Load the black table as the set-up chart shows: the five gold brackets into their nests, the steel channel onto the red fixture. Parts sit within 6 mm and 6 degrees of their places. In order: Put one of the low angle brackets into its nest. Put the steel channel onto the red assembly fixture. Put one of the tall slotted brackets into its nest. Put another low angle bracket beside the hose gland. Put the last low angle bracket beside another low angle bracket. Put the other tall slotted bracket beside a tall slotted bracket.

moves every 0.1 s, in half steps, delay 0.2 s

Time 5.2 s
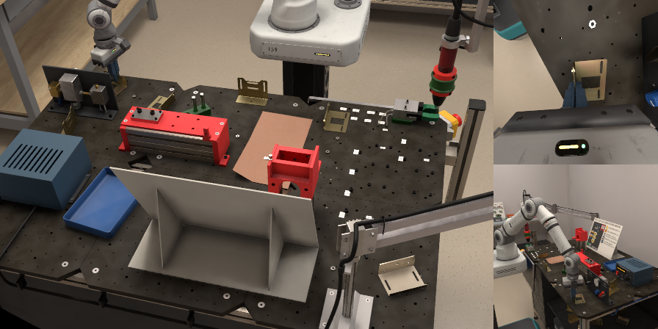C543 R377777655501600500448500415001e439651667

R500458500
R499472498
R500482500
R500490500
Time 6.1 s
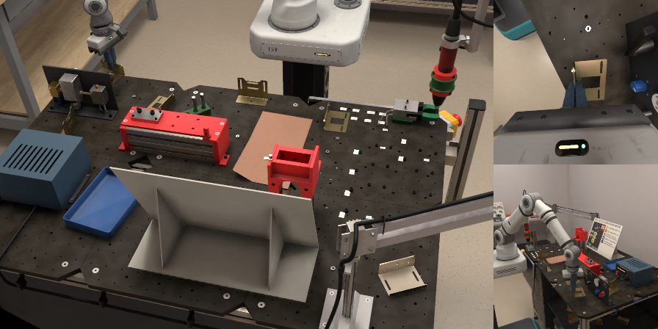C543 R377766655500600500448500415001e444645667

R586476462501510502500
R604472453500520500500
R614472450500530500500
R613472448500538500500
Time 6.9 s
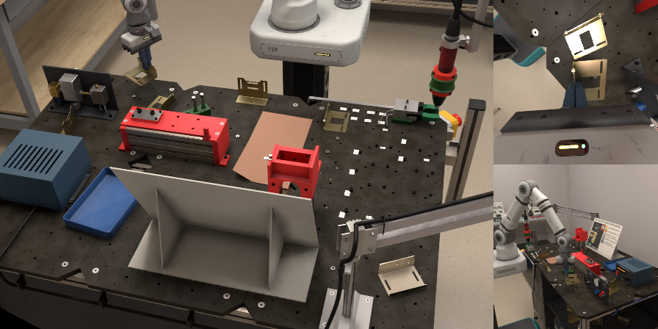C543 R410758640499600500425500433001e464627660

R609480443499552498500
R607482444499552498500
R606482442500552500500
R606484440500552500500
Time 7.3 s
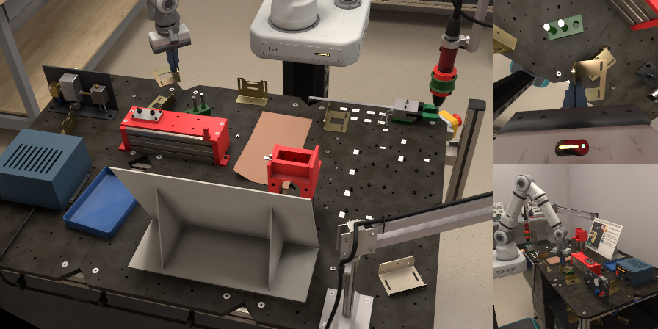C543 R433754629500600500406500465001e479620656

R607486437499552498500
R605488438499552498500
R604492436499552498500
R604494434499552498500
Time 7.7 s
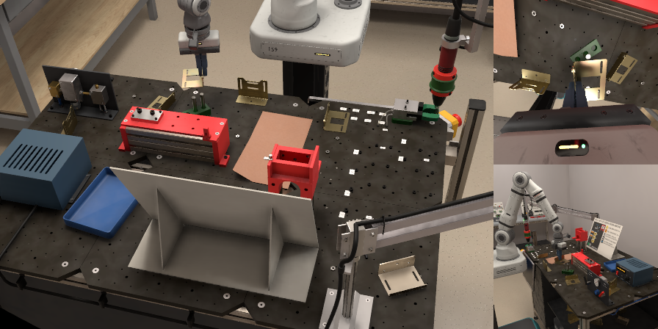C543 R455751616499600500400499502001e492615653

R602496431499552498500
R602498431499552498500
R602502429499550498500
R600504425499550498500
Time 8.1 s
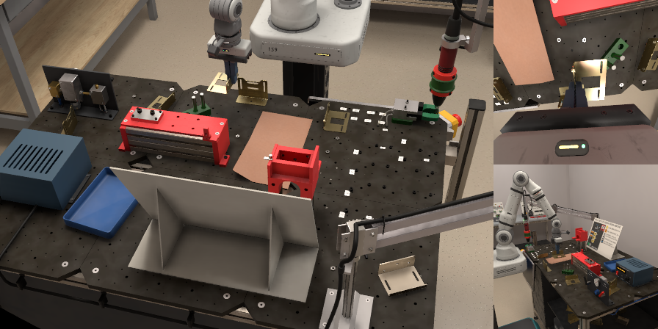C543 R476749603500600500408500538001e502614649

R598508424499552498500
R597510422500552500500
R597512422500552500500
R596514420499552498500
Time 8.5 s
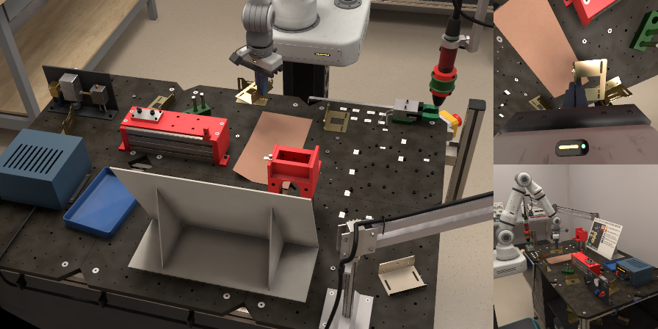C543 R497750589500600500427500569001e511616641

R594516419499552498500
R592516419499552498500
R594518419499552498500
R593520417499552498500
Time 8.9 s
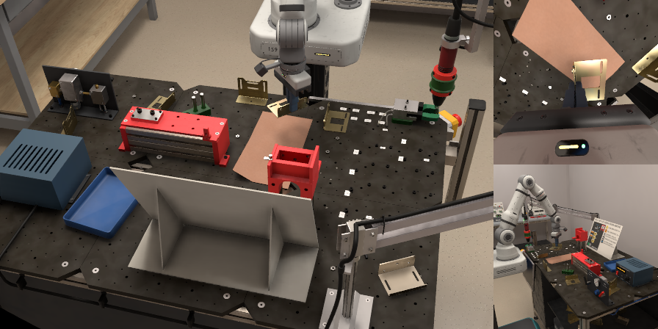C543 R517753573500600500458500591001e519621629

R591522416500552500500
R590524414500550500500
R592524413500546500500
R592524413499540498500
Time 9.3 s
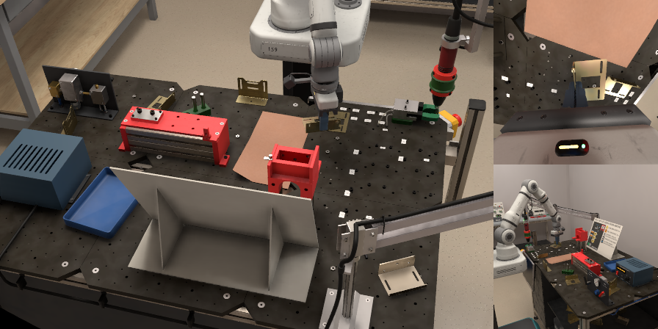C543 R536757556500600500494500600001e529630618

R587526417497530499500
R577524425498520501500
R560518442500510500500
R542512459499504498500
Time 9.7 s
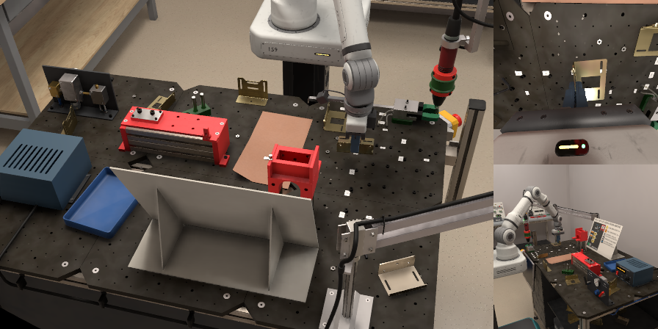C543 R554762539500600500522500598001e538643607

R525508474
R513504484
hold
hold
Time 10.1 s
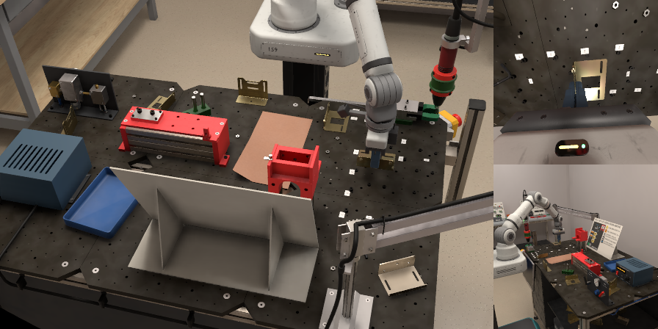C543 R564765530501600500527500596001e544651601

hold
R502522499498502501500
R504546499499502503500
R504554501
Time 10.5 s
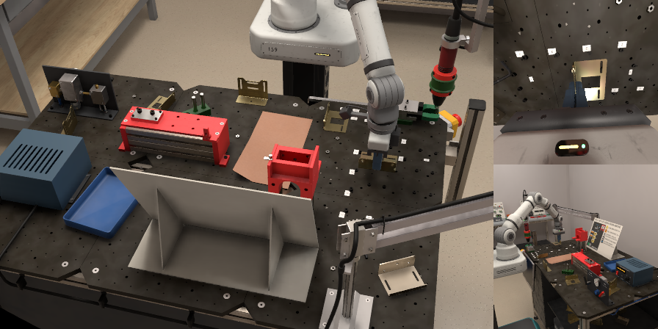C543 R565766529501600500527500596001e544652601

R502542499
R497528499
R496518499500500500525
R497508499
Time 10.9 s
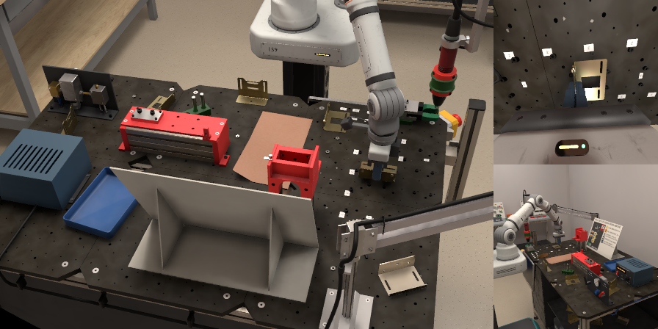C543 R565775528500600499528501596001e546658598

hold
hold
hold
hold
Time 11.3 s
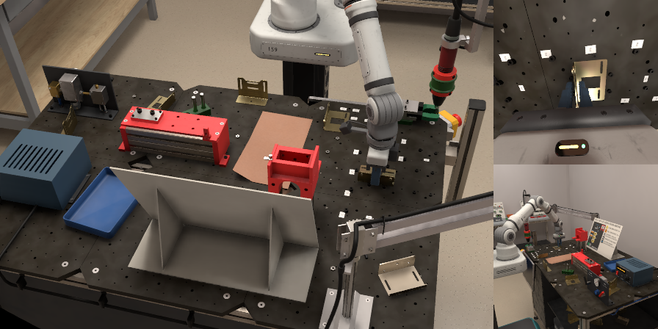C543 R565778528500600500528501596016e546659597

hold
hold
R500474500
R501448496498498501540
R500438477496490499540
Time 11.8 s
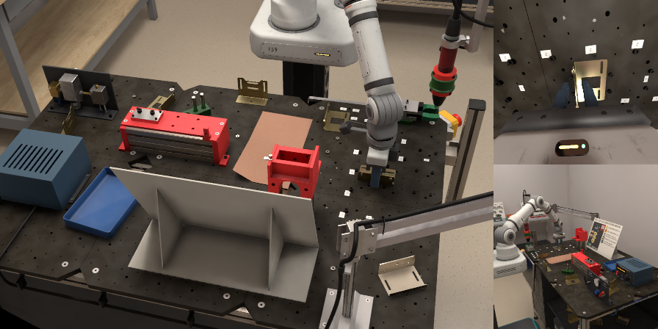C543 R565778528500600499528501596026e546659597

R501448455491478499540
R501462438485460499540
R502470435479444501540
R502476435474434505540
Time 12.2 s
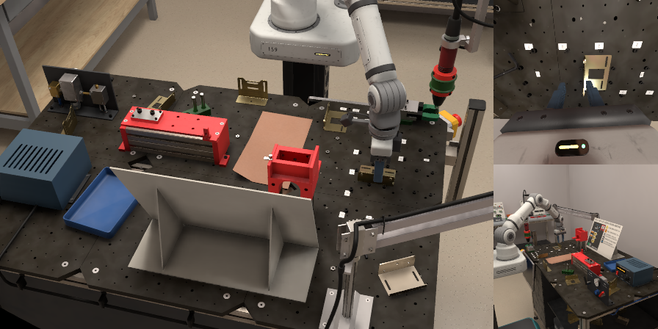C543 R565767524500600496520504598040e544655599

R501480434472434506540
R501484434471434508540
R501486434473434512534
R503488433472436517500
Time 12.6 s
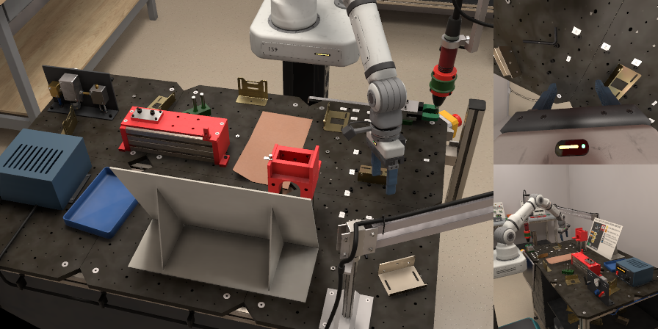C543 R565761508503597478472522593080e543656598

R503494433471438519500
R503500433469438520500
R501504434470440522500
R499512434469442526500
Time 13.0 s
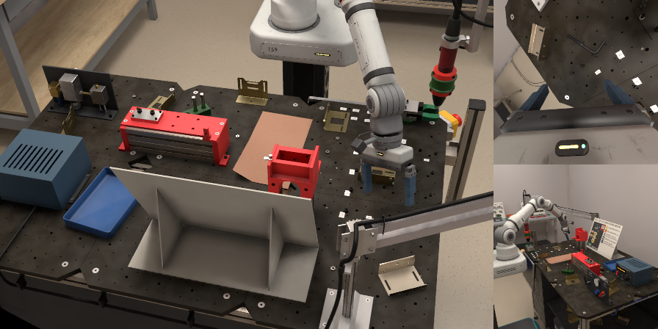C543 R566759496505593463435532569110e543659596

R501516434469442531500
R503520437467444533500
R501520440467446533500
R500522442469452533500
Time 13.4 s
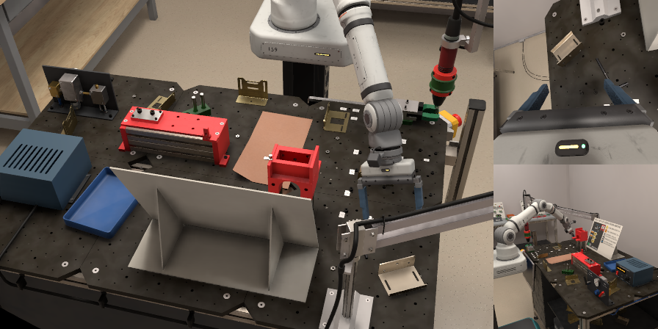C543 R566762480509583445406525522110e542667592

R502522446472460529500
R502522454482474521500
R502520465490486512500
R500512477496494506500
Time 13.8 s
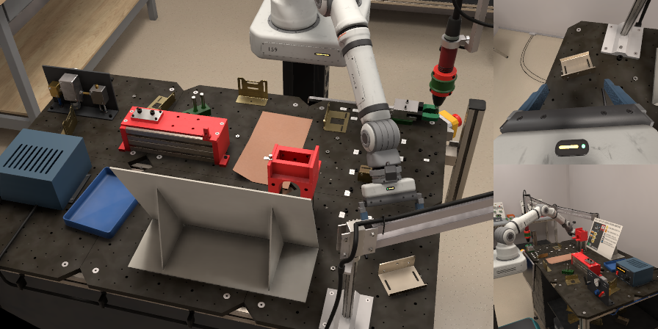C543 R567766469512572432401504488110e542677588

R500508489
R499502496
hold
hold
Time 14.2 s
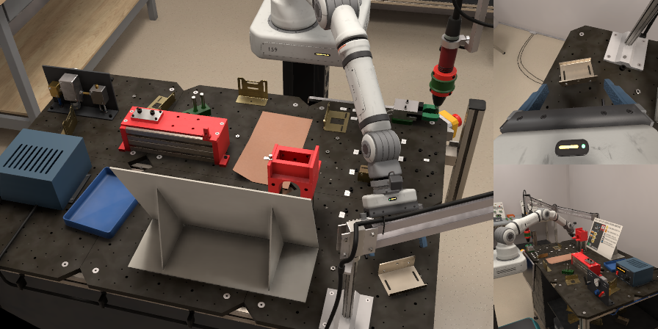C543 R567769464511571431401500484110e542685586

hold
R499502498500496500500
R498504494498494501500
R497508491500492500500
R498510488500492500500
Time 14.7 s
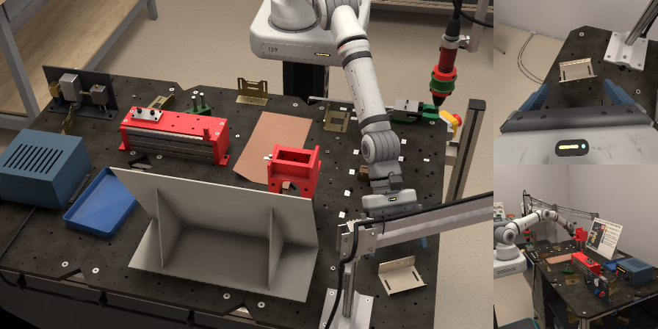C543 R567769464512571431401500484110e542686586

R498514484499494498500
R499518481
R501524480
R505522479
